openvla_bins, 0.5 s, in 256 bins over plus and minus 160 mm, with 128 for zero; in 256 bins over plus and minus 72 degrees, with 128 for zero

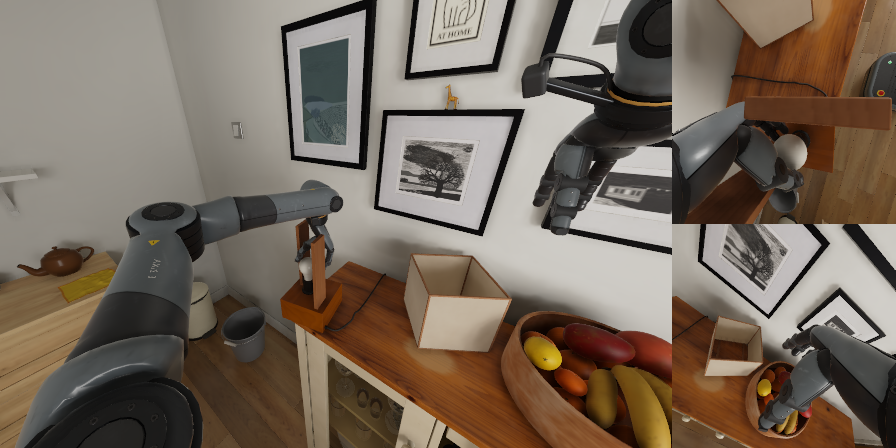R 311 -19 318, 0 91 41, 59 -33 74, 96, tips 17 -13 122, 29 106 123, 6 107 125, -18 107 121. L -82 122 704, -57 79 22, -77 -43 -47, 61, tips 18 -7 124, 27 -85 125, 6 -84 125, -13 -40 61. Camera 585, 0 -91 -41

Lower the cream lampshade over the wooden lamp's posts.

128 128 128 128 128 128 255 128 128 128 128 128 128 128 128 128 128 128 128 134 104 119 130 125 127 174 127 128 128 128 128 128 128 128 128 128 128 130
